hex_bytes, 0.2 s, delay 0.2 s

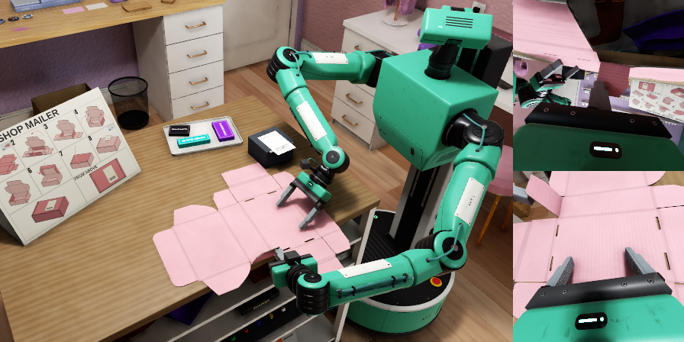R 137 986 981, -60 68 -42, -57 0 82, 100. L 92 947 792, -29 40 87, -95 0 -32, 0. Base. Camera 1864, 2 64 77, 100 -3 0

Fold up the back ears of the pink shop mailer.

8008008008008008001767BE77F88D94093A8BCFFF800800800
